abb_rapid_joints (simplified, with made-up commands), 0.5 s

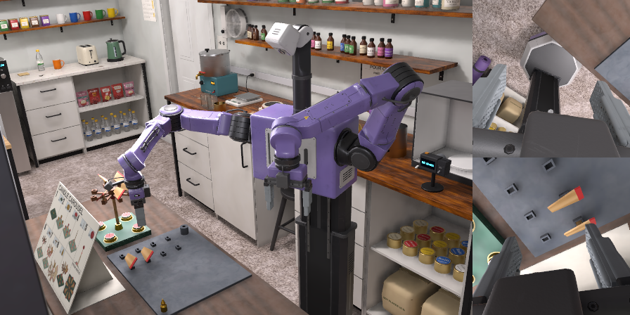R joints 112 76 61 103 -56 -98 -88, 475 -402 175, -1 0 -100, 58 81 -1, 72. L joints 166 28 29 114 -9 -84 77, 423 183 358, 0 0 -100, 25 -97 0, 94. Torso joints 833. Base. Camera 1396 832 987, -71 -60 -38, -62 78 -7
T_ROB_R: MoveAbsJ [111.9,75.5,61.2,103.2,-56.4,-98.4,-88.3], v10, fine, tool0;
T_ROB_R: g_MoveTo 71.8;
T_ROB_L: MoveAbsJ [165.6,28.3,29.2,113.7,-9.5,-83.6,76.8], v10, fine, tool0;
T_ROB_L: g_MoveTo 94.0;
Set_torso [832.8];
Set_base [0.0,0.0,0.0];

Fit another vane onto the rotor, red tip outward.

T_ROB_R: MoveAbsJ [102.1,68.7,59.2,98.9,-64.4,-83.1,-110.7], v150, fine, tool0;
Set_base [0.1,0.0,0.0];
